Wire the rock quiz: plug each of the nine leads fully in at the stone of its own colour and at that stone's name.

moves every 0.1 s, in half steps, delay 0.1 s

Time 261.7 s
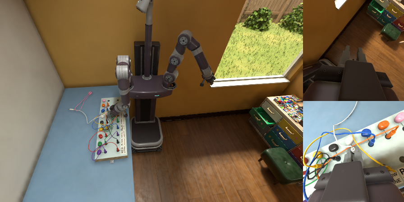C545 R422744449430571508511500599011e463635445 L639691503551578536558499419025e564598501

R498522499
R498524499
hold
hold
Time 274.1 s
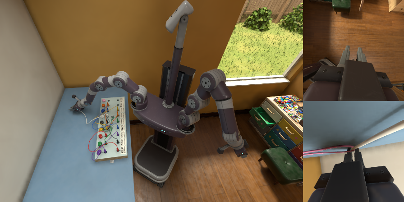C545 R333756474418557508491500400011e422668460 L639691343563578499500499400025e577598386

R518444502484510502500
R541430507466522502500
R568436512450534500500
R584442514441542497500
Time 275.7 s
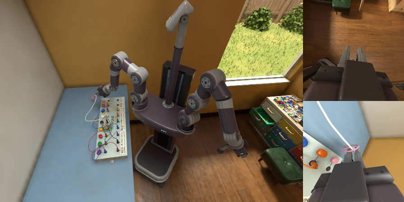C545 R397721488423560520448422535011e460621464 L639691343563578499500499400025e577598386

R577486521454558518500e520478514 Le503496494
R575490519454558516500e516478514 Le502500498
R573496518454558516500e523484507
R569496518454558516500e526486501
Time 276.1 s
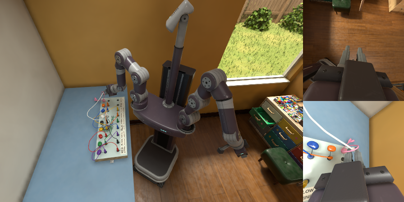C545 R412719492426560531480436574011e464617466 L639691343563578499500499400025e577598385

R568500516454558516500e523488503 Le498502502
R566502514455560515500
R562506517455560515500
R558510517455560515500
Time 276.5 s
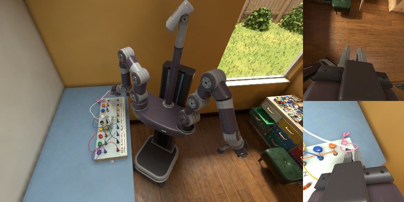C545 R426720495434563541522464591011e469615466 L639691343563578499500499400025e577598386

R554524516455558511500e511498509
R540548517454554501500e495512523
R528572515455542493500
R513572511464526488500
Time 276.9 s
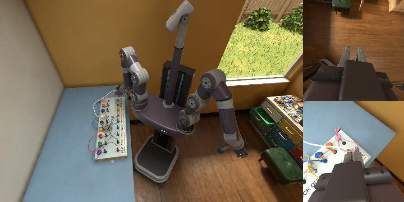C545 R435729498447575540555494583011e468617472 L639691343562578499500499400025e577598386

R503556506477512489500
R500532502489504491500
hold
hold
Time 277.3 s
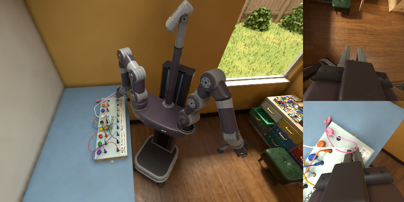C545 R435738499454582534560500580011e464621477 L639691343563578499500499400025e577598386

hold
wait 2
R498498498
hold
R498500498
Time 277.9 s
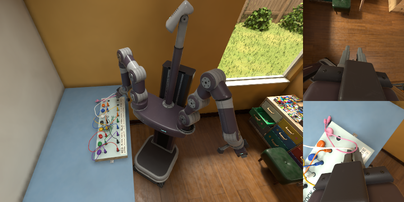C545 R435737499454582534560500580011e464621476 L639691343563578499500499400025e577598386

R498500500
hold
hold
R502510502
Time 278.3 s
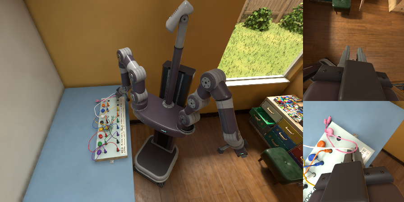C545 R435737499454582534559500580011e464621477 L639691343563578499500499400025e577598386

R502518504
R502518502
R500514500
R500512500
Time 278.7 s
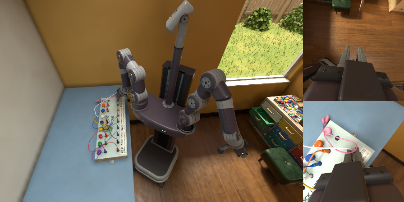C545 R436741500454582534559500580011e462625480 L639691343563578499500499400025e577598386

R500510500
R500510498
R500508498
hold
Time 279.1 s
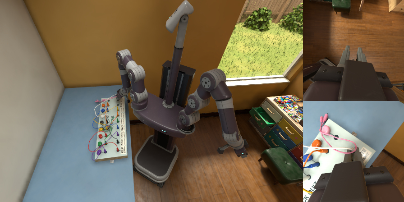C545 R436743500454582534559500580011e461627481 L639691343563578499500499400025e577598386

hold
R500502500
hold
R500504500
R500512500
R500520498
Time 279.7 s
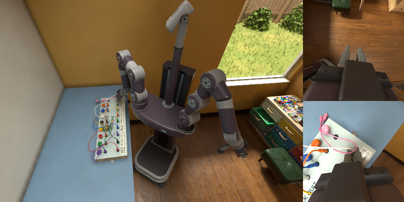C545 R436744500454582535559500580011e461628482 L639691343562578499500499400025e577598386

R500522498
R500524500
hold
hold
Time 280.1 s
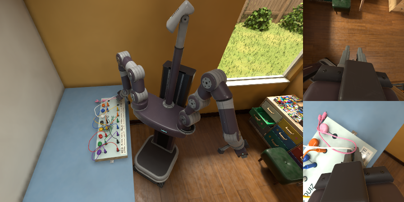C545 R436746500452580535559500580011e460631483 L640691343562578499500499400025e577598386

hold
hold
R500506498
R500498498
R500496498
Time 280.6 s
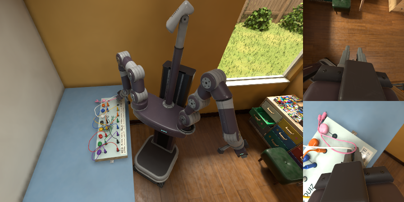C545 R436746500453581535559500580011e460630483 L639691343563578499500499400025e577598386

hold
hold
R500496498500500500514
hold
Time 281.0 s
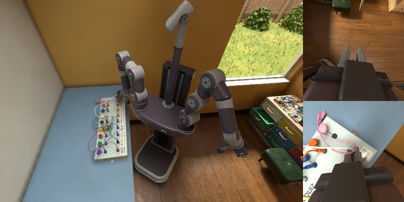C545 R435746500454582535560499580023e460629482 L639691343563578499500499400025e577598386

hold
hold
R502494500
R507470495507500505500
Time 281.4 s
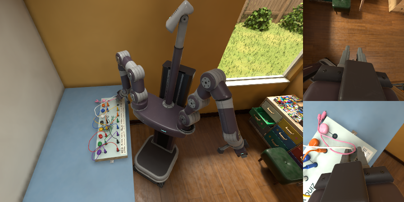C545 R436745499454582534560500580025e460629482 L639691343563578499500499400025e577598386

R513440488513502511500
R508408485520500514500
R493394489520496512509
R453420493506488499500
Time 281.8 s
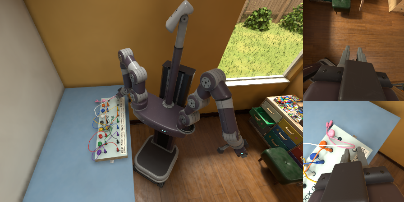C545 R437728497448573543559495580033e468617470 L639691343563578499500499400025e577598386

R413456496490482485518
R387484497481484478500
R381498498479490474509
R389504499476496471500
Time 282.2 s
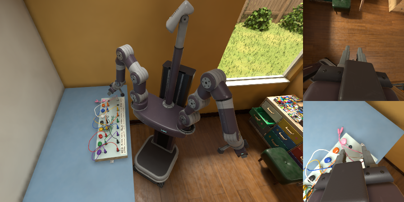C545 R420723497453582532551496586060e466610463 L639691343562578499500499400025e577598386

R395508494474502469500
R399522494474506467500
R399538494473510463500
R403550495473512461500
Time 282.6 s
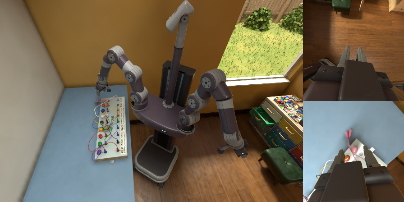C545 R398726497475595517553499585060e452614466 L639691343562578499500499400025e577598386

R415552496474512465500
R445550496481510474500
R475544497488506485500
R496526498495502495500
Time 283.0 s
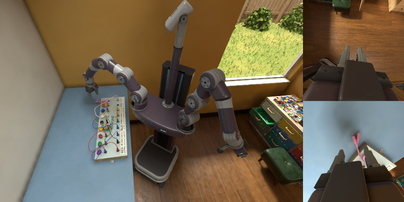C545 R383738496500600501559499580060e430634473 L639691343563578499500499400025e577598386

R502508498
R500500500
hold
R498502502500500500466
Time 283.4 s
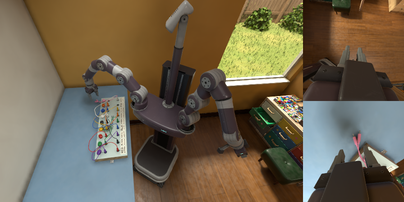C545 R383739496500600500559500580060e429635473 L639691343563578499500499400025e577598386

R487520512500502500500
R474542521500506500500
R475558523
R482560516
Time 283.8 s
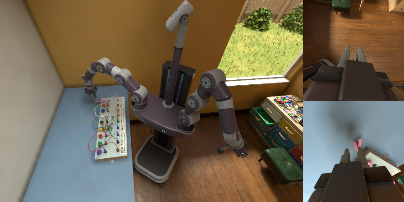C545 R379747500501600500561499579026e425644476 L639691343563578499500499400025e577598386

R491540507
hold
hold
hold
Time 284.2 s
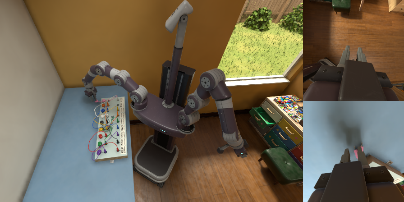C545 R377752501501600500562500579026e423648477 L639691343563578499500499400025e577598386

hold
hold
R502510500
R500520498
R500524496
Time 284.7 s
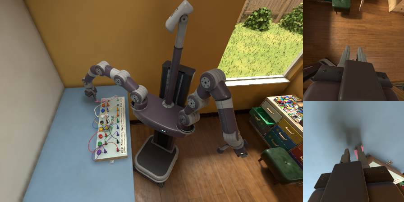C545 R378754501501600500562500579026e423650477 L639691343563578499500499400025e577598386

R500520496
R500516496
R498512496
hold
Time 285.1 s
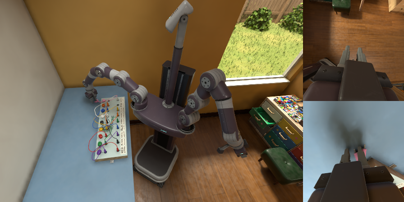C545 R377758500501600500562499579026e422653477 L639691343563578499500499400025e577598386

R500500498
hold
R502498500500500502474
hold
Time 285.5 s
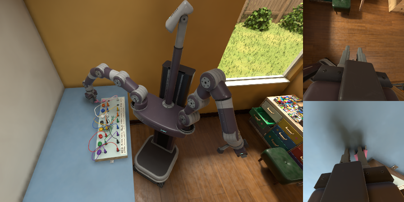C545 R377759500500600500561500579026e422653477 L639691343563578499500499400025e577598386

hold
hold
hold
hold
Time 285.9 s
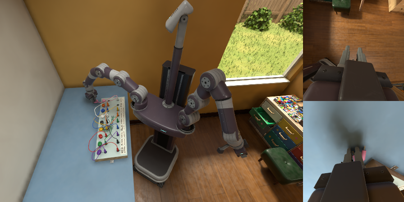C545 R377759500500600500562500579012e422653477 L639691343563578499500499400025e577598386

hold
hold
R502498498
hold
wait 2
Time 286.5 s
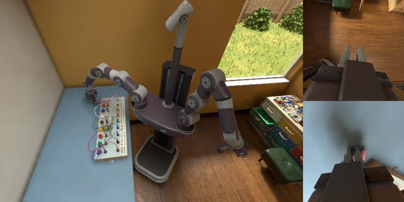C545 R377759500500600500561500579012e422653477 L639691343563578499500499400025e577598386

R501496492500494500500
R500496484500486500500
R499494474500474500500
R496496466500464500500
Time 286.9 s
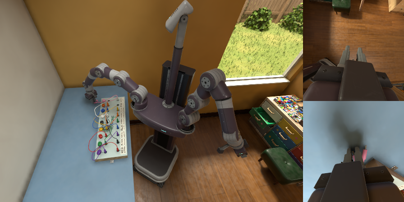C545 R377758497500600500553500585012e421652476 L639691343563578499500499400025e577598386

R495496460500460500500
R496500462500462500500
R498500470500470500500
R500500480500478500528
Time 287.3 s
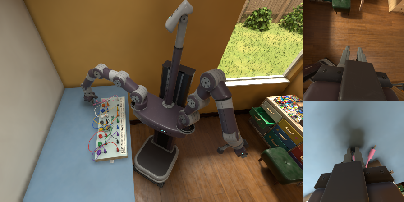C545 R376758490500600501529500596012e420651471 L639691343563578499500499400025e577598386

R499498488
hold
hold
hold
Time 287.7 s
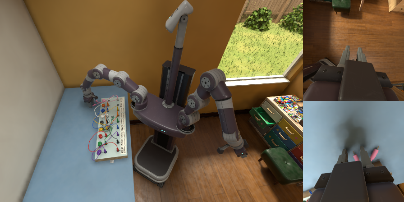C545 R375759488500600501525500597040e420651471 L639691343563578499500499400025e577598386

hold
hold
hold
hold
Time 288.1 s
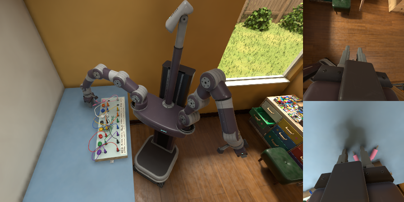C545 R375759488500600500525500597040e420651471 L639691343563578499500499400025e577598386

hold
hold
hold
hold
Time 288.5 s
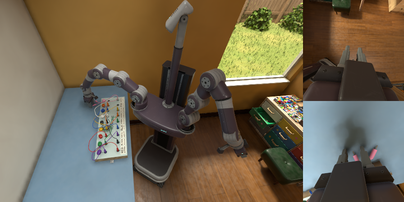C545 R375759488500600500525500597040e420651471 L639691343563578499500499400025e577598386

hold
hold
hold
hold
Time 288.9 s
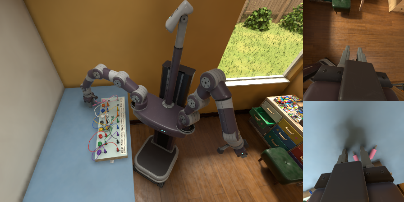C545 R375759488500600500525500597040e420651471 L639691343563578499500499400025e577598386

hold
hold
hold
hold
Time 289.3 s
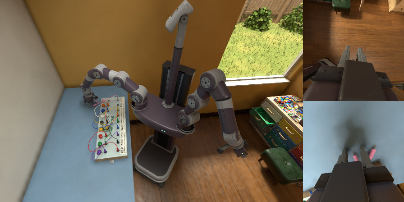C545 R375759488500600500525500597040e420651471 L639691343563578499500499400025e577598386

hold
hold
hold
hold
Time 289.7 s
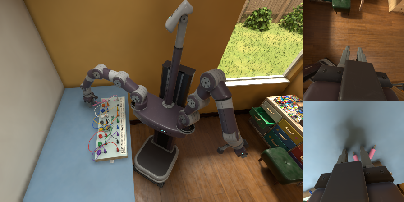C545 R375759488500600500525500597040e420651471 L639691343563578499500499400025e577598386

hold
hold
R502470500498508500500
R504446500496522500500
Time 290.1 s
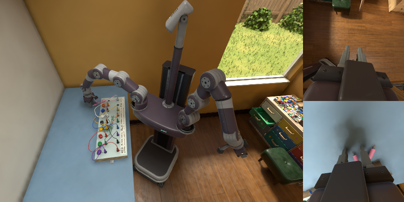C545 R375757488500600500527500596040e420649471 L639691343563578499500499400025e577598386

R506446499492544501500
R508464497490562501500
R508476497488572501500
R510484499486574502503
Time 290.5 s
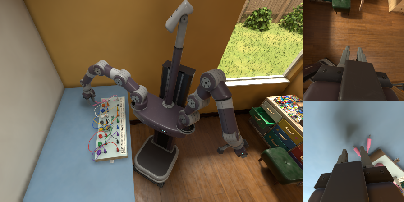C545 R376748488497600494562506578040e424643472 L639691343563578499500499400025e577598386

R510486499486576502500
R510488499488576501505
R510486499488574501500
R510486499486572502506
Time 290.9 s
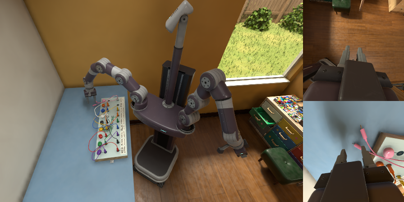C545 R378746488491599488594513533048e427639474 L639691343563578499500499400025e577598386

R510486499486574502500
R510486499488574501505
R510486497488574501500
R510486499488574501500
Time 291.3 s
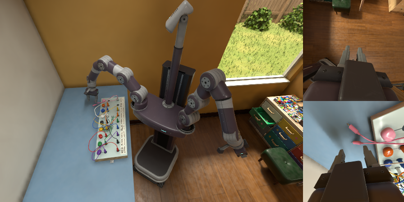C545 R380743488482597486597515478059e431635475 L639691343563578499500499400025e577598386

R510488499488574501500
R510488499488574501500
R508488497488574501500
R508488497488572501500
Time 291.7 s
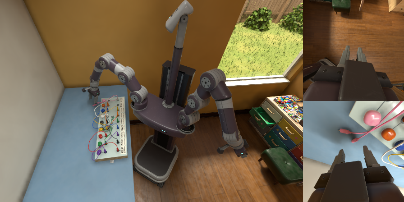C545 R382741488474596489571512430059e434631474 L639691343563578499500499400025e577598386

R510488497488572501500
R510488499488574501500
R510494499488572501500
R508500499490566501500
